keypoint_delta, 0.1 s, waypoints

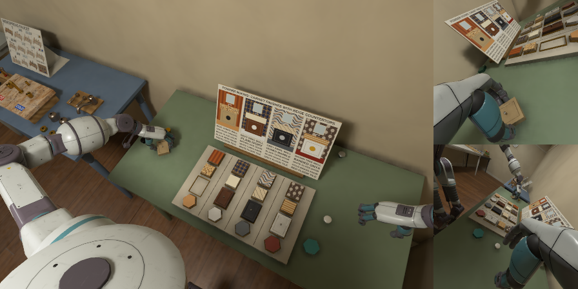R 412 941 235, 1 100 -1, -83 1 55, 70, tips 22 12 153, 34 103 155, 9 103 154. L -419 1118 712, -1 100 1, -97 0 -23, 55, tips 21 -19 153, 34 -94 155, 9 -94 155. Base. Camera 1143, -11 84 53, 99 13 0

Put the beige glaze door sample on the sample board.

R499500500504500497497500502t500500500i500501500m500500500 L499496500518500504485500496t501476495i499511498m499511496 B499499500
